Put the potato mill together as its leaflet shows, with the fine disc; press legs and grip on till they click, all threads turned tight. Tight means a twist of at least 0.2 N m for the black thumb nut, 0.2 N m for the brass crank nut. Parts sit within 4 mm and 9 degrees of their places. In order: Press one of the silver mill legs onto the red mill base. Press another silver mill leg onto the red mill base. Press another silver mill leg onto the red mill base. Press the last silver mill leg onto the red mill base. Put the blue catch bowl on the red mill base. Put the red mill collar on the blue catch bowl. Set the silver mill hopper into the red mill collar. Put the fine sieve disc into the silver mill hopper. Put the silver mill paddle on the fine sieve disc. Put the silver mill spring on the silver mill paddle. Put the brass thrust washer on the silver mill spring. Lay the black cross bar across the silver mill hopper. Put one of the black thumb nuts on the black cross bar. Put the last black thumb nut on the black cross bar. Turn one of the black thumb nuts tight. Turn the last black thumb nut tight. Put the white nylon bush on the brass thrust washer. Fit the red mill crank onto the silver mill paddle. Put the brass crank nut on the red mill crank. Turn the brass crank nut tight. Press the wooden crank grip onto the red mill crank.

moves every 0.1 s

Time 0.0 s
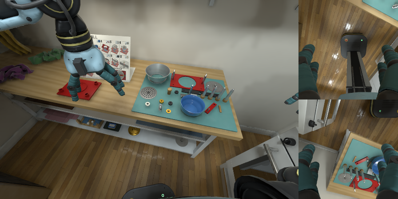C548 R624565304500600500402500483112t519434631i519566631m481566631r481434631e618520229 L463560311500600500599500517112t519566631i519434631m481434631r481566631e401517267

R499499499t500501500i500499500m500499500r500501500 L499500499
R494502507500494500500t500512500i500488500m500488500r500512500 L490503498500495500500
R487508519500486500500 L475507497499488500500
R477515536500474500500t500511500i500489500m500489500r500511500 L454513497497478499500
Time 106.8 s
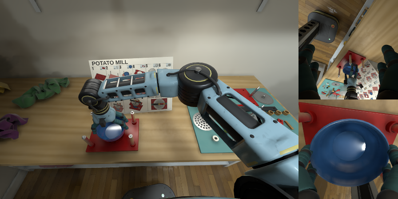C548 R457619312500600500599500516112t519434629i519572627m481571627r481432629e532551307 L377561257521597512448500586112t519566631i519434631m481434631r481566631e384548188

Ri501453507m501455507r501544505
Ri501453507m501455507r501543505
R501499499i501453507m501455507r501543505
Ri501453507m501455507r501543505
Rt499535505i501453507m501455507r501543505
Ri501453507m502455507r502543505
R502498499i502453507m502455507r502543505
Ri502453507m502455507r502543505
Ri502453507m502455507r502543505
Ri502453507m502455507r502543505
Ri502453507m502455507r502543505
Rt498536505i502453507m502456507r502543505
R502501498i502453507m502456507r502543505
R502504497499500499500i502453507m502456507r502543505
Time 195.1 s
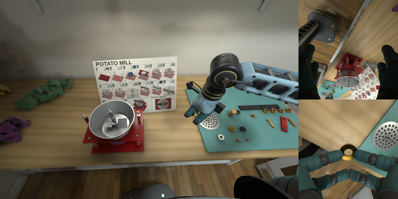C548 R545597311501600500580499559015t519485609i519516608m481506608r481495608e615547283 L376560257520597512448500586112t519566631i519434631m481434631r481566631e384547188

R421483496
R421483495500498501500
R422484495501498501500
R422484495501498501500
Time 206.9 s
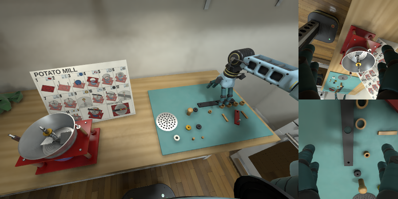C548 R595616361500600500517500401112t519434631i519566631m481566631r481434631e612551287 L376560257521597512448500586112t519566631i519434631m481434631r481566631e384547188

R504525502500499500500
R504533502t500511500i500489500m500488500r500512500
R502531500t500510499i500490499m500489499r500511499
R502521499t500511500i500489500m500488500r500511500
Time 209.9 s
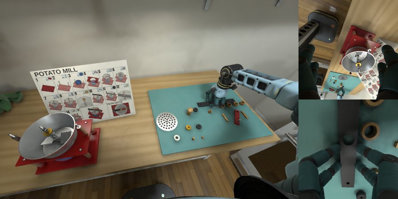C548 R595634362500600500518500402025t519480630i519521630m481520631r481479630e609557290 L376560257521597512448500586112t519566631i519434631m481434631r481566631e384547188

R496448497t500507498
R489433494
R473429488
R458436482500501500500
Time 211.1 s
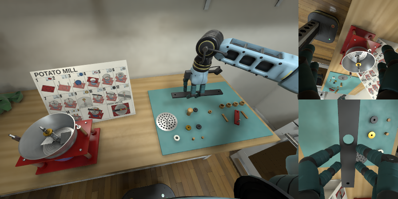C548 R545593341501600501513501401025t519480630i519521630m481520631r481479630e605544294 L376560257521597512448500586112t519566631i519434631m481434631r481566631e384547188

R423480468499502501500
R424480468499502501500
R424481467499502501500
R424481467499502501500
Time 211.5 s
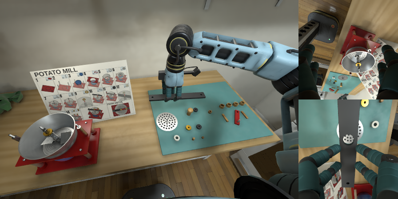C548 R518587330501600501510501401025t519480630i519521630m481520631r481479630e590539304 L377560257521597512448500586112t519566631i519434631m481434631r481566631e384547188

R424481467499502501500e437482520
R424480468500502501500
R424480467500502501500
R425480468500503501500
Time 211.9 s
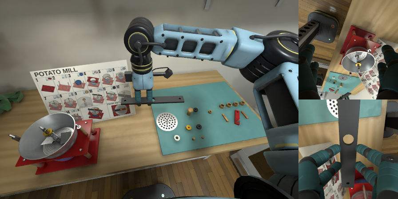C548 R492580320501600500508500400025t519480630i519521630m481520631r481479630e568533310 L377560257521597512448500586112t519566631i519434631m481434631r481566631e384547188

R436483471
R450487477
R470492485
hold
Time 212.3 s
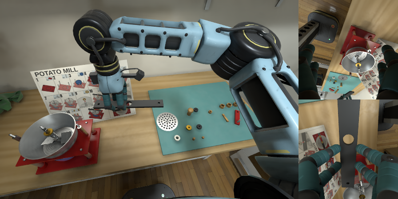C548 R474575312501600500506500400025t519480630i519521630m481520631r481479630e550529309 L377561257521597512448500586112t519566631i519434631m481434631r481566631e385547188

hold
hold
hold
hold
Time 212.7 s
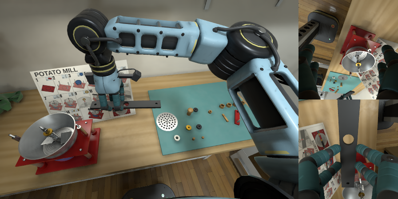C548 R472575311500600500506500400025t519480630i519521630m481520631r481479630e548529309 L377560257521597512449500586112t519566631i519434631m481434631r481566631e384547188

B500505502
R501499499 B500514505
B500525509
B500535512
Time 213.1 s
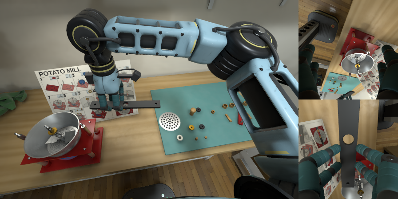C548 R472575311499600500506500400025t519480630i519521630m481520631r481479630e544529308 L376560257520597512448500586112t519566631i519434631m481434631r481566631e381547186

Ri500489497 B500544515
B499550517
B499554519
B499556520
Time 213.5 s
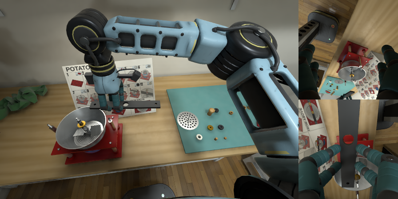C548 R472575311500600500506500400025t519480630i519521631m481520631r481479630e548529308 L377561257521597512448500586112t519566631i519434631m481434631r481566631e384547187

B499556520
B499552518
B500547516
B500539514
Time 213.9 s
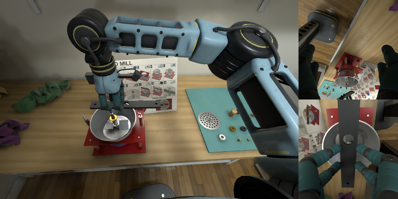C548 R473575311500600500506500400025t519480630i519521631m481520631r481479630e550529309 L377561257521597512449500586112t519566631i519434631m481434631r481566631e385547188

B500530511
B500520507
B500510503
hold
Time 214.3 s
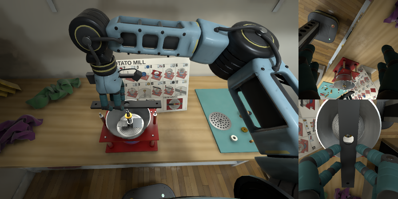C548 R473575311500600500506500400025t519480630i519521631m481520631r481479630e550529309 L378561257521597512449500586112t519566631i519434631m481434631r481566631e385547188

hold
hold
hold
hold
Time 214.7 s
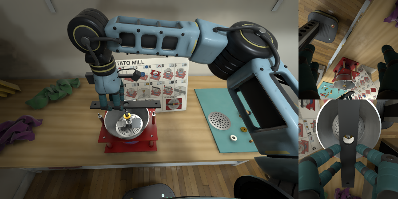C548 R472575311500600500506500400025t519480630i519521631m481520631r481479630e548529308 L377560257521597512448500586112t519566631i519434631m481434631r481566631e384547188

R498503498
R497507498501499499500
R497510498
R498511499
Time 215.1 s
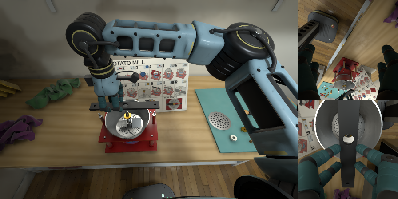C548 R471577311501600501506501400025t519480630i519521631m481520631r481479630e547530309 L377560257521597512448500586112t519566631i519434631m481434631r481566631e384547188

R499510498
R500509499500499500500
R501509499
R501510499
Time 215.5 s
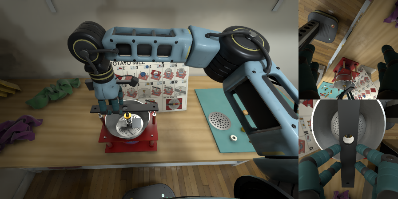C548 R470581311501600501507501400025t519480630i519521631m481520631r481479630e547531309 L377560257521597512448500586112t519566631i519434631m481434631r481566631e384547188

R501511499
R501510499
R501509499
R502507499
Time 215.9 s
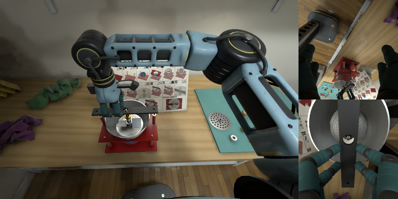C548 R470584311501600501507501400025t519480630i519521631m481520631r481479630e547533309 L377560257521597512448500586112t519566631i519434631m481434631r481566631e384547188

R502505499
R502504499
R501504499
R501506499
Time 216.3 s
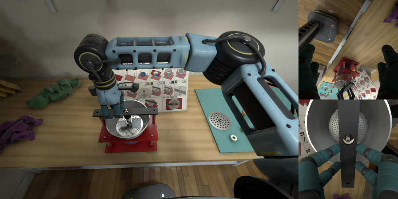C548 R470586311501600501507501400025t519480630i519521631m481520631r481479630e547534310 L377560257521597512448500586112t519566631i519434631m481434631r481566631e384547188

R501509499
R501512499
R500514500
R500516500i500487496
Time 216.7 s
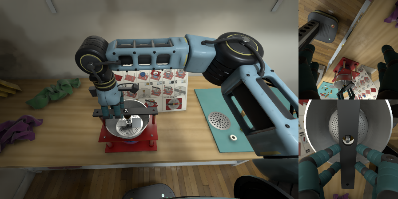C548 R470587311501600501507501400025t519479630i519520630m481520630r481479630e546534310 L377561257521597513448500586112t519566631i519434631m481434631r481566631e384547188

R500515500
hold
hold
Rt500508498i500488496m500488496r500513496
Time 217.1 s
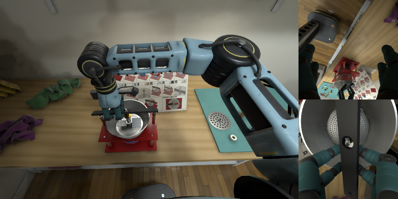C548 R470591311501600501507501400011t519485629i519512628m481511628r481488628e546536310 L377560257521597512448500586112t519566631i519434631m481434631r481566631e384547188

Rt500505499i500493498m500493498r500508498
Rt500505499m500495499
Ri500496500m500496500r500504500
Rt500504500i500497500m500495500r500504500
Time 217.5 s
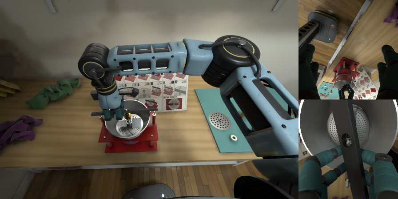C548 R470591311501600501507501400000t519490628i519505626m481506627r481493627e546536310 L377560257521597512448500586112t519566631i519434631m481434631r481566631e384547188

R502498499t500501500i500500501m500498500r500502500
Rt500500501i500502502m500500501r500500501
Rt500499501i500503502m500501501r500499501
R502499498t500498502i500504503m500503502r500498502
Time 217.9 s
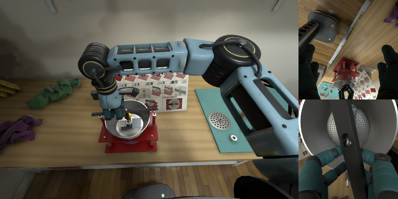C548 R470591311501600501507501400000t519490629i519506628m481507628r481492628e547536310 L377560257521597512448500586112t519566631i519434631m481434631r481566631e384547188

Rt500496501i500506502m500505501r500496501
Rm500506501r500496501
Ri500504501m500505501r500496501
Rt500498501i500504501m500504501r500496501
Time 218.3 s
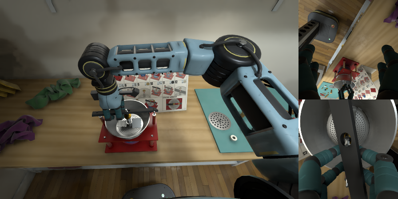C548 R470591310501600501507501400010t519486630i519512630m481512630r481488630e547536310 L377560257521597512448500586112t519566631i519434631m481434631r481566631e384547188

R501499498500498500500t500492501i500509501m500509501r500491501
R502499498500496500500t500486501i500515501m500515501r500485501
R502498497500495500500t500485501i500516501m500516501r500484501
R502498498500495500500t500490500i500512500
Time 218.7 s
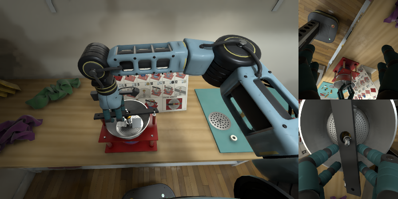C548 R471591310501600501511501401035t519474631i519524631m481525631r481476631e547536310 L377560257521597512448500586112t519566631i519434631m481434631r481566631e384547188

R501499498500495500500m500507500r500493500
R501499498500495500500
R501500497500495500500m500501500
R501499497500495500500
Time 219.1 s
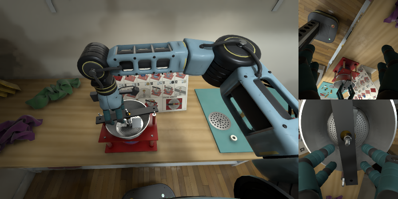C548 R471590310501600501517500401046t519469631i519531631m481531631r481469631e547536310 L377560257521597512448500586112t519566631i519434631m481434631r481566631e384547188

R502499498500495500500
R502499498500495500500
R502500498500495500500
R501500497500495500500
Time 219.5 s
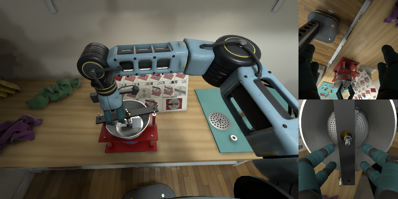C548 R471590309502600501523500403046t519469631i519531631m481531631r481469631e547536310 L377560257521597512448500586112t519566631i519434631m481434631r481566631e384547188

R501500497500495500500
hold
R502499499500498501500
R502499499
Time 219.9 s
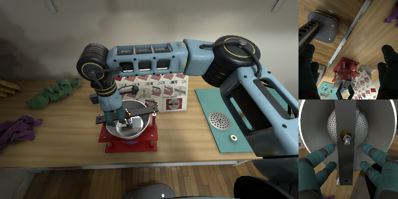C548 R471590309502600501527500404046t519469631i519531631m481531631r481469631e547536310 L377560257521597512448500586112t519566631i519434631m481434631r481566631e384547188

hold
hold
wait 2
R501500500
R500501501
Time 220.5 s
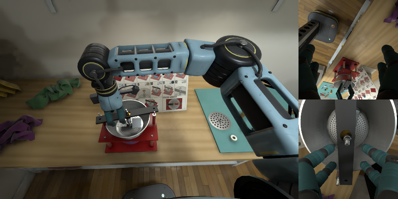C548 R471590309501600501527500404046t519469631i519531631m481531631r481469631e547536310 L377560257521597512448500586112t519566631i519434631m481434631r481566631e384547188

hold
hold
hold
R505502501500501500500i500499500m500499500r500501500
R508505503500502501500t500504499i500494499m500494499r500506499
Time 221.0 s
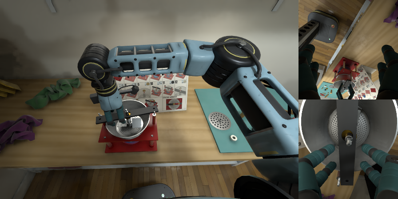C548 R471591309501600501527500404046t519469631i519531631m481531631r481469631e547536310 L377560257521597512448500586112t519566631i519434631m481434631r481566631e384547188

R508505503t500501500i500499500m500499500r500501500
Rt500504499i500494499m500494499r500506499
Rt500500501i500501500m500501500r500499500
hold
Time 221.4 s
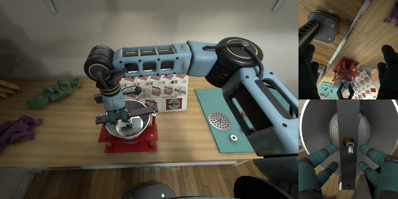C548 R472592310500600501526501403039t519472631i519527631m481527631r481473631e549537311 L377560257521597512448500586112t519566631i519434631m481434631r481566631e384547188

Rt500499500
Rt500506499i500495500m500494500r500506500
R501500499t500513499i500489500m500488500r500511500
Rt500511500i500489500r500511500
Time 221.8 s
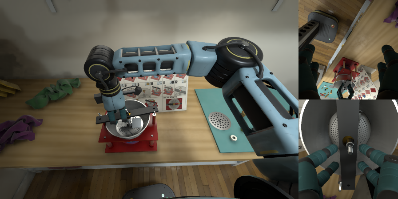C548 R472592310500600500526500403032t519477631i519524631m481524631r481476631e549537311 L377560257521597512448500586112t519566631i519434631m481434631r481566631e384547188

Rt500501500i500497500m500497500r500503500
Rt500503498i500493497m500492497r500506497
Rt500507497i500487496m500487495r500512496
R500499499t500508497i500487495m500487495r500513495
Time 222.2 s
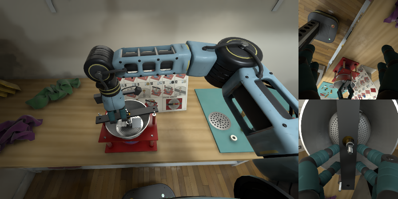C548 R472592310500600500526500403026t519479630i519521630m481520631r481479630e549537311 L377560257521597512448500586112t519566631i519434631m481434631r481566631e384547188

R500495498i500488496
R499490497
R500485497r500512496
R500482498500501500500
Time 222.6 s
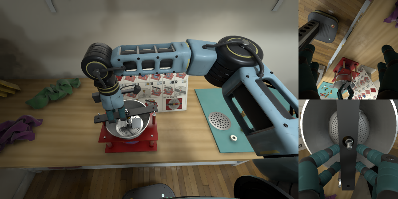C548 R472590310500600500526500403025t519479630i519521630m481520631r481479630e548536310 L377560257521597512448500586112t519566631i519434631m481434631r481566631e384547188

R500484500500505500500
R500489502500510499500
R500494503500515499500
R501497504501517499500
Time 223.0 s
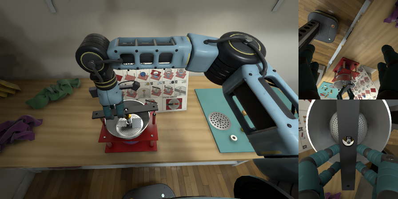C548 R471586310501600500516500401025t519479630i519521630m481520631r481479630e548534310 L377560257521597512448500586112t519566631i519434631m481434631r481566631e384547188

hold
R501499500501506500500
R501499499
hold
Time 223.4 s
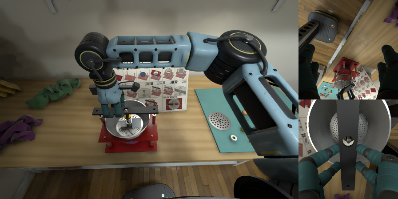C548 R471585311501600501505501400025t519479630i519521630m481520631r481479630e547533310 L377560257521597512448500586112t519566631i519434631m481434631r481566631e384547188

hold
R502500499500500499500
R503501498
R503502498
R502503499
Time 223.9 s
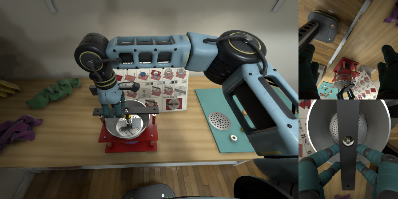C548 R472586311502600501505501400025t519479630i519521630m481520631r481479630e547533310 L377560257521597512448500586112t519566631i519434631m481434631r481566631e384547188

R501503499
R501502499
R501502499
R502502499
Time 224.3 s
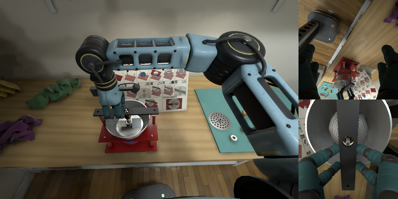C548 R471587311502600501505501400025t519479630i519521630m481520631r481479630e547534310 L377560257521597512448500586112t519566631i519434631m481434631r481566631e384547188

R502502499
hold
hold
R501500499
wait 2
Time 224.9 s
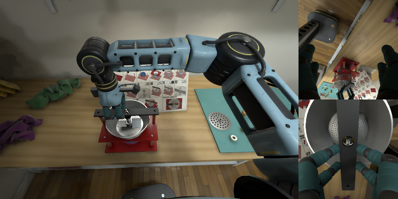C548 R472588311502600501505501400025t519479630i519521630m481520631r481479630e547534310 L377560257521597512448500586112t519566631i519434631m481434631r481566631e384547188

R501500499
R501500499499499500500
R501501499
R501502499
R501503499
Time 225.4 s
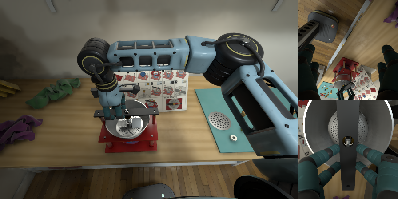C548 R471588311502600500506500400025t519479630i519521630m481520631r481479630e547535310 L377560257521597512448500586112t519566631i519434631m481434631r481566631e384547188

R501504499
R501505499
R500506499
R500507499
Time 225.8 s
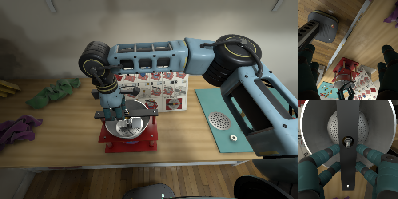C548 R471590311502600500506500400025t519479630i519521630m481520631r481479630e547535310 L377560257521597512448500586112t519566631i519434631m481434631r481566631e384547188

R500508499
hold
R500503499
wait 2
Rt500504499i500494498m500494498r500506498
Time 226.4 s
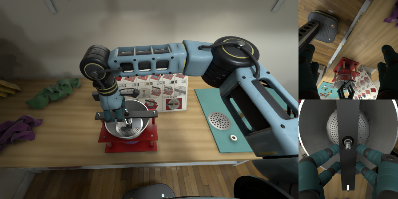C548 R471592311502600500506500400026t519479630i519521630m481521631r481479630e546536310 L377560257521597512448500586112t519566631i519434631m481434631r481566631e384547188

R500499499t500501500i500501500m500500501r500501500
R500498499t500498500i500502500m500502500r500498500
R501495499t500496500i500503500m500503500r500497500
R501483499t500497500r500497500
R503469499500501500500
